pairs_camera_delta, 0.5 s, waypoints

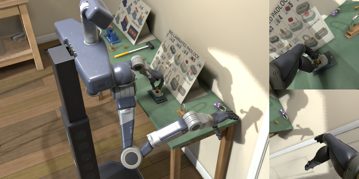R 430 179 1562, 61 64 47, 57 -77 29, 96, tips 15 -12 123, 21 106 124, 4 106 125, -13 107 122, -28 104 102. L 135 -13 1985, 5 77 64, -90 31 -30, 12, tips 15 -32 124, 24 -57 125, 6 -60 125, -10 -43 56, -22 -42 51. Base. Camera 1346, -5 -76 -64

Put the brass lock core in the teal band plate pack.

R: position x=+0 y=+0 z=+0 thumb thumb_x=+0 thumb_y=+0 thumb_z=+0 ring ring_x=+0 ring_y=+0 ring_z=+0 | L: position x=+2 y=+8 z=+9 rotation rx=-1.2 ry=+0.6 rz=+0.1 grip=-12 thumb thumb_x=+1 thumb_y=-12 thumb_z=-4 index index_x=-1 index_y=+7 index_z=-2 middle middle_x=+0 middle_y=+7 middle_z=-3 ring ring_x=+0 ring_y=+0 ring_z=+0 little little_x=+0 little_y=+0 little_z=+0 | base forward=+0 left=+0 turn_left=+0.0
